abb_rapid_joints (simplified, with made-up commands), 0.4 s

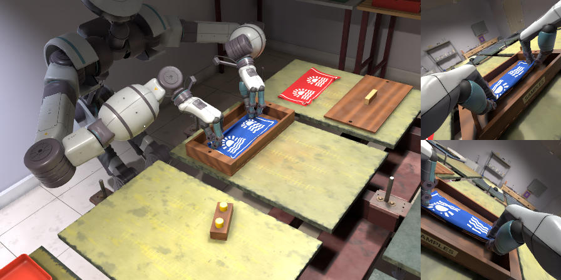R joints 111 47 -67 129 39 -92 72, 718 -107 38, 22 0 -97, 97 -1 22, 0, tips 21 47 154, 31 63 155, 6 60 154. L joints 104 57 -60 126 55 -62 50, 717 105 39, 18 -25 -95, -90 36 -26, 0, tips 21 -46 154, 29 -64 155, 6 -59 154. Torso joints 269. Base. Camera 1456 -950 863, -54 60 -59, 77 63 -7
T_ROB_R: MoveAbsJ [111.0,47.1,-67.5,128.9,39.5,-92.3,72.2], v10, fine, tool0;
T_ROB_R: g_MoveTo 0.0;
T_ROB_R: Set_thumb [21.4,47.0,154.0];
T_ROB_R: Set_index [30.6,63.2,155.1];
T_ROB_R: Set_middle [6.2,60.0,154.2];
T_ROB_L: MoveAbsJ [103.8,56.5,-60.0,126.2,55.1,-62.3,49.8], v10, fine, tool0;
T_ROB_L: g_MoveTo 0.0;
T_ROB_L: Set_thumb [20.9,-46.4,154.0];
T_ROB_L: Set_index [29.3,-63.8,155.2];
T_ROB_L: Set_middle [5.5,-59.1,154.1];
Set_torso [268.9];
Set_base [0.0,0.0,0.0];

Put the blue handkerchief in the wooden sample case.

T_ROB_R: MoveAbsJ [111.5,46.4,-66.7,127.5,43.6,-93.4,71.3], v20, fine, tool0;
T_ROB_R: Set_thumb [22.4,59.0,150.0];
T_ROB_R: Set_index [29.6,56.2,152.1];
T_ROB_R: Set_middle [6.2,61.0,153.2];
T_ROB_L: MoveAbsJ [105.0,55.7,-60.1,124.5,60.0,-64.7,48.8], v20, fine, tool0;
T_ROB_L: Set_thumb [21.9,-58.4,150.0];
T_ROB_L: Set_index [29.3,-56.8,152.2];
T_ROB_L: Set_middle [5.5,-61.1,153.1];
